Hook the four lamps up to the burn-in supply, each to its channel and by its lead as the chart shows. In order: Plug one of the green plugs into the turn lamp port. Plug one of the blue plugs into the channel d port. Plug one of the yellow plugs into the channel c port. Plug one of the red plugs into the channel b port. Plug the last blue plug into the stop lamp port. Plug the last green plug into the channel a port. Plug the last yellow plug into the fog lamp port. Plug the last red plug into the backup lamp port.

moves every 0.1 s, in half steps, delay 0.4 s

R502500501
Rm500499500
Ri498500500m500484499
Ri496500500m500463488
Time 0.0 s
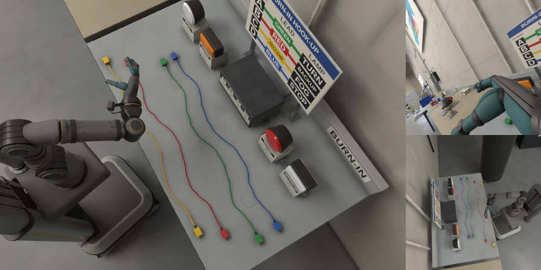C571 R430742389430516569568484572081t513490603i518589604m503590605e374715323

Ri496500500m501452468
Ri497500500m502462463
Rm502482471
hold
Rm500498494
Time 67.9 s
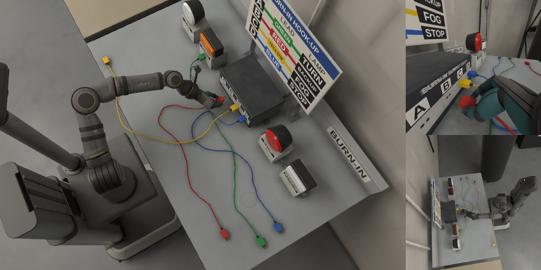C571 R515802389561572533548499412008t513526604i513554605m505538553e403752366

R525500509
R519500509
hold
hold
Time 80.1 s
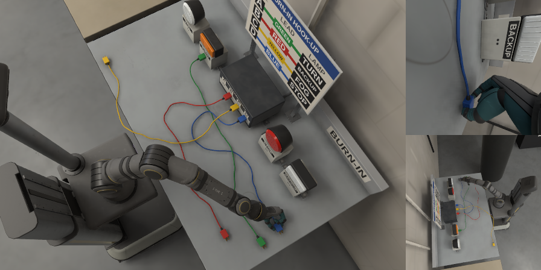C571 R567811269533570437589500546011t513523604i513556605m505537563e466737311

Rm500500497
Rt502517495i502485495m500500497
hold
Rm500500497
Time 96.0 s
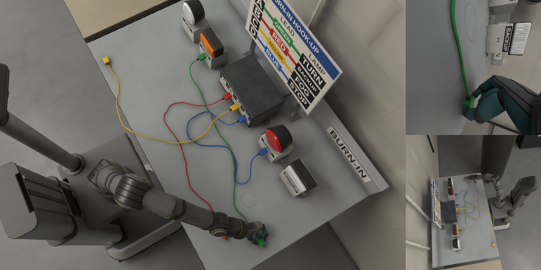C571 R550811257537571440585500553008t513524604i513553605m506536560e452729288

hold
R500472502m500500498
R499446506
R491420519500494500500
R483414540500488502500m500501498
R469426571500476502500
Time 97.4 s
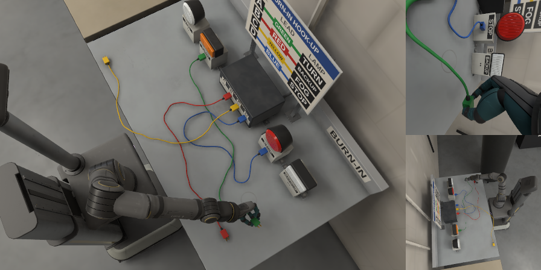C571 R543795275548572449573500569009t513524604i513553605m506538553e433723282

R444494636502454500500
R444494638502456500500
R444496636502456500500
R442498638502456500500
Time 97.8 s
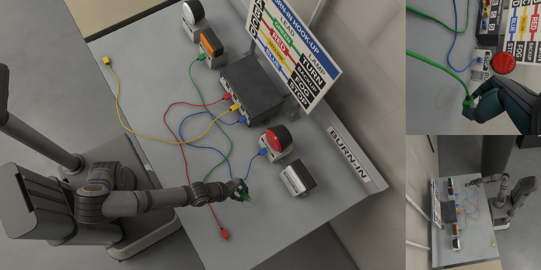C571 R535794294557571459557501582009t512524604i513553605m506538553e426723278

R442498636502454500500
R444498636500454500500e532510488
R444498636500454500500
R444500636500456500500
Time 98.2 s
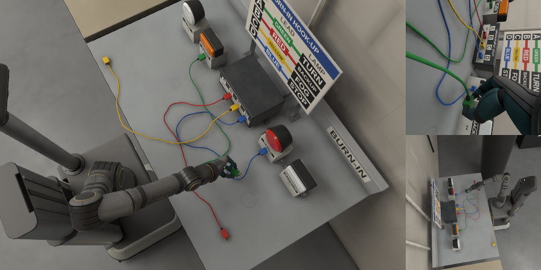C571 R526793318566571476534501594009t512524604i513553605m506538553e423725274

R444500636502456500500
R444502634502456500500
R444502634502456500500
R444502634500456500500
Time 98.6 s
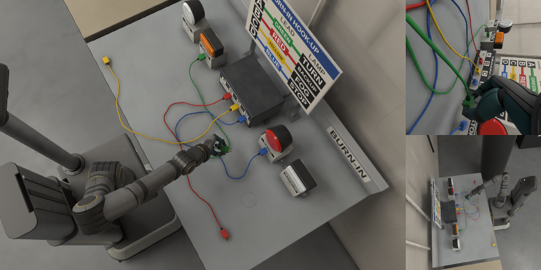C571 R517793339570571492511501599009t512524604i513553605m506538553e427727273

R446502634500456500500
R448504632500456500500
R455508627502458502500
R468516619502462502500
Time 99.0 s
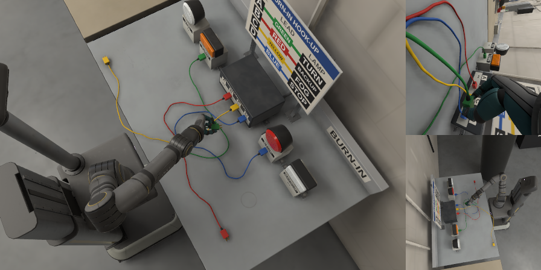C571 R509793361570571508488500599009t512524604i513553605m506538553e436727275

R486526607502468502500
R505536585500478500500
R520540561
R520532535500494498500
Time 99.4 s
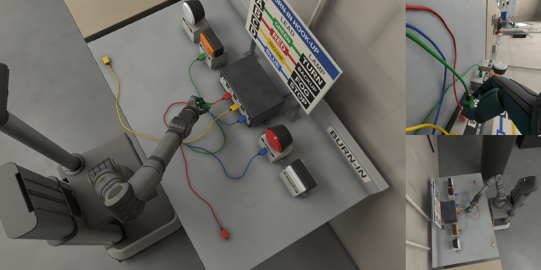C571 R501793382566571524465501594009t512524604i513553605m506538553e449730281

hold
hold
hold
R502500500t503517494i503485495
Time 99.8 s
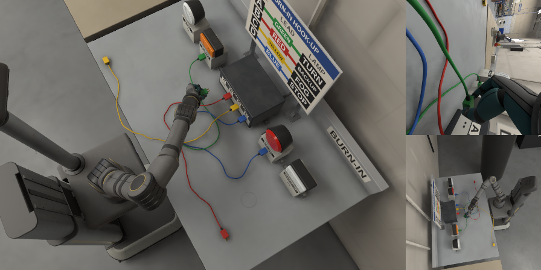C571 R499797396562572533453500588009t512524604i513553605m506538553e461736290

hold
hold
hold
hold
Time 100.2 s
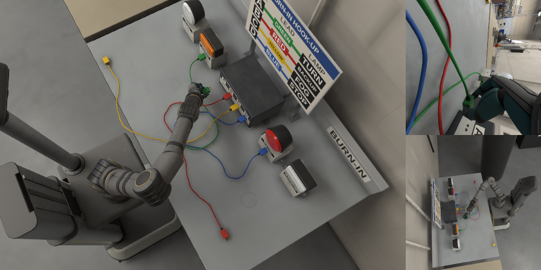C571 R501800399562571534451500587009t512524604i513553605m506538553e463737292

R523502507502500502500
R544504516
R561506524503500504500
R565508527
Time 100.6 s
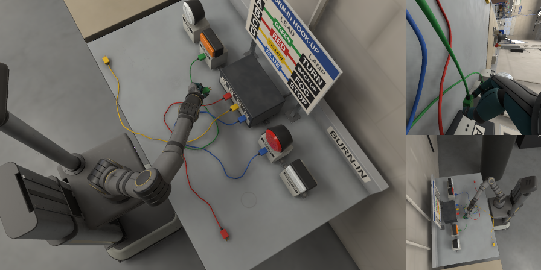C571 R501800399562571534451500587008t513525604i514554605m506538553e463737292

R553506523
R540504517502500500500
R526502514
R519500511
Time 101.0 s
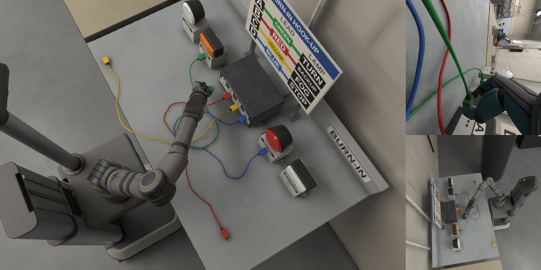C571 R506801401561571534451499587008t513525604i514554605m506538553e468741293

hold
R508500503
hold
hold
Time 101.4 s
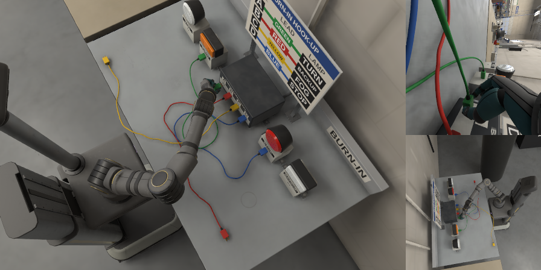C571 R514802404560572535451498587008t513525604i514554605m506538553e473748295

hold
hold
R506500501t501519493i502480492
R508500501t502528488i504471486
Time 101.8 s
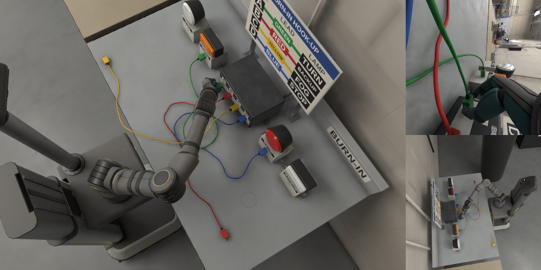C571 R515802405560572535451498587008t514525604i514554605m506538553e473749296

R512500502500498500500t503529487i505470485
R516500500500496500500t503530486
R520500501i506470485
R522500501500496500500
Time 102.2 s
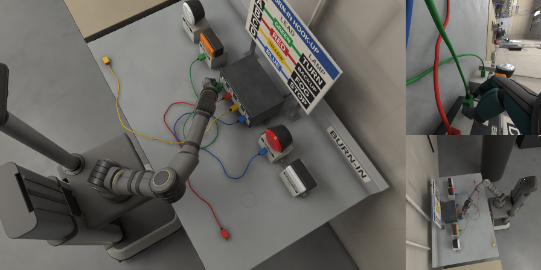C571 R515802405560572535451498587008t514525604i514554605m506538553e473749296

R526500503502496500500
R528502504502496500500
R530502504502496500500
R528504504500496500500
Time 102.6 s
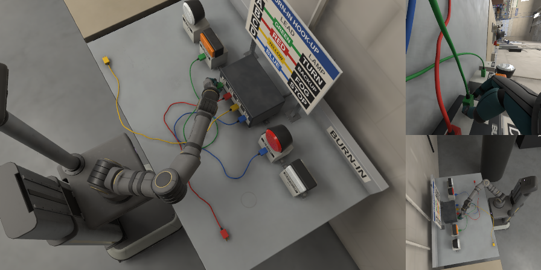C571 R516802405559572536450498586007t514526603i513554605m506537553e475752295

R522502501500500498500
R520502503500504498500t501528487i506468484
R516502502502508498500
R512502504502510498500
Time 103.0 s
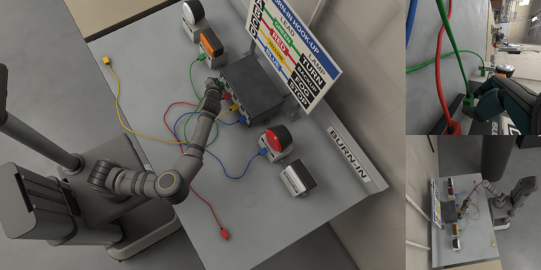C571 R517802406558572539447497585007t515527603i513554605m506537553e476756295

R506502501502510500500
R500502500500508500500
R498502498500506500500
R496500497
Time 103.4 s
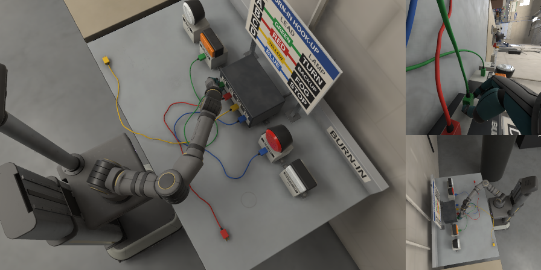C571 R517802406558572538447498585007t516527603i514554605m506537553e477756296

hold
hold
Rt504529486i506469484
hold
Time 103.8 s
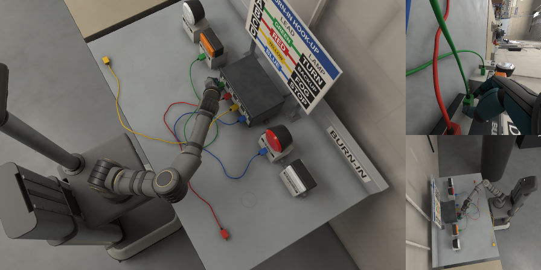C571 R517802406559572536450497587007t514526603i513554605m506537553e475752296

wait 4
R498498498
hold
hold
hold
R500498498t503516495i503483494
Rt501500500i500499500
R502498500t500499500i500501500
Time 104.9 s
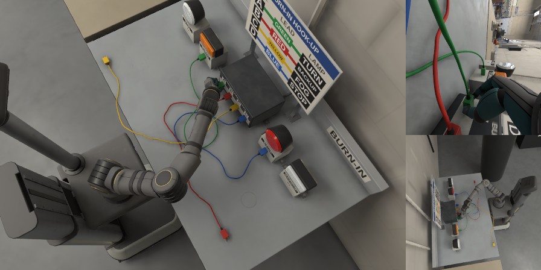C571 R517802406560572536451497587007t513526603i513554605m506537553e474751296

Rt500499500i500502500
Rt500498500i500501500
R502500500t500498500i500502500
Rt500491500i500508500m500499504
Ri500509499m500499506
Ri500506500m500498506
Rm499500505
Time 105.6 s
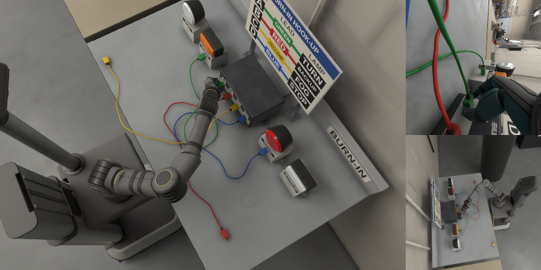C571 R517802406560572536451498587011t513523604i513557606m506537553e474751296

R496496497m499500504
R483482490t499499501
R466464481
R445448477500496500500
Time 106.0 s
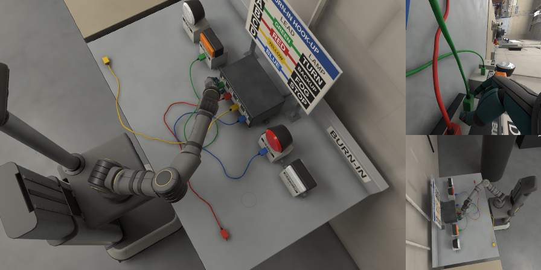C571 R517802406560572536451497587022t513515604i512565605m506536559e475751296

R426444476500490500500
R407452488500478500500
R393464500500466500500
R388478512500456500500
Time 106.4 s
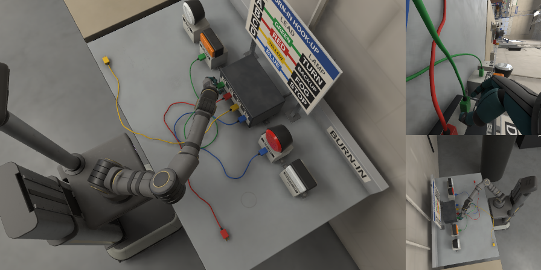C571 R515800405560572536451497587024t513514605i513565606m505536562e473749295

R387488519500450500500
R386494525500448498500
R385496527500448498500
R387498528500448498500
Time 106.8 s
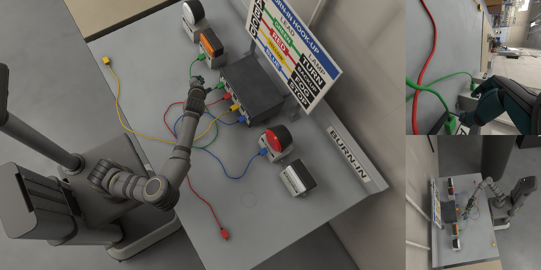C571 R500792403556571542442498581024t512514605i513565606m505536562e469745289

R387498528500446500500
R387500528500446500500
R387500530500446500500
R387502530500448500500
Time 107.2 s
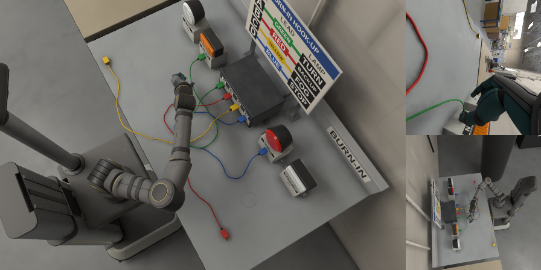C571 R484791406545571554424498565024t512514605i513565606m505536562e472752288

R389502530500448500500
R387502530500448500500
R389502528502448500500
R389504530502448500500
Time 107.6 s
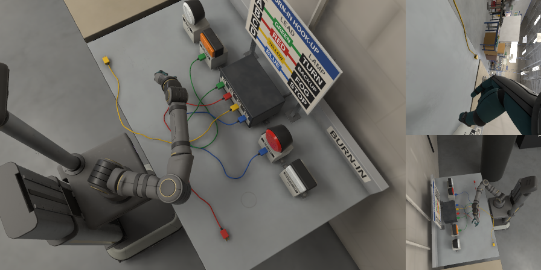C571 R464791412526571565408499538024t512514605i513565606m505536562e477758294

R389506530502448500500
R389506530500448500500
R387506530500448500500
R387508530500448500500e484530607
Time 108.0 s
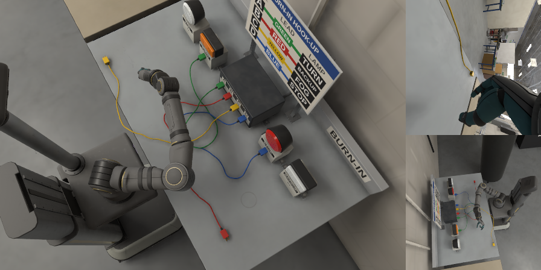C571 R448791416510571570401499515024t512514605i513565606m505536562e480763304

R387510532502448500500
R390518536502450500500
R396526539502456500500
R414536541502466500500
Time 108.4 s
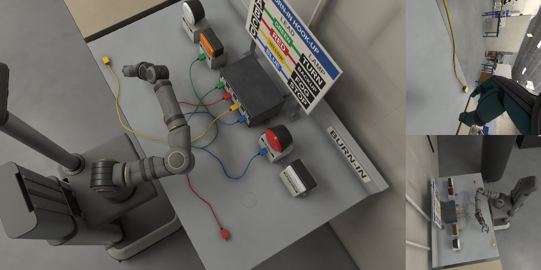C571 R428792422488571570401499484024t512514605i513565606m505536562e481767319

R435540538502478500500
R462532527500488500500
R482518516
hold
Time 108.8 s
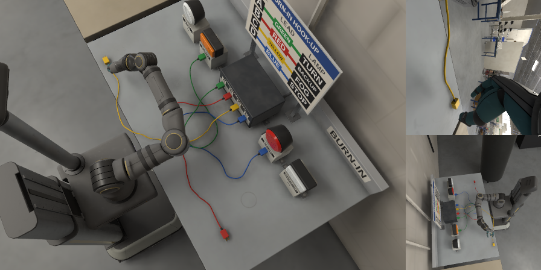C571 R413794427472570565408500461024t512514605i513565606m505536562e476771336

hold
hold
hold
hold
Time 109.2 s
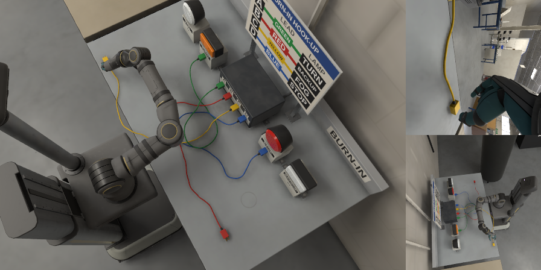C571 R404800432466570562412500452024t512514605i513565606m505536562e472774345

hold
hold
R502498498
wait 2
R490514513502498500500t500502500i500497500
R477530525t501508499i501492499m500501500
R469542534502496500500t500503499i500497499m500501501
R469546536t500501500i500499500
R476544531
R481538526
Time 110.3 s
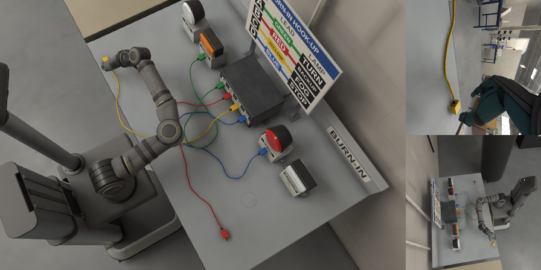C571 R404800432466570562412500452023t512514605i513565606m505536562e471774345

R488526517
hold
hold
Rt500503500i500496500
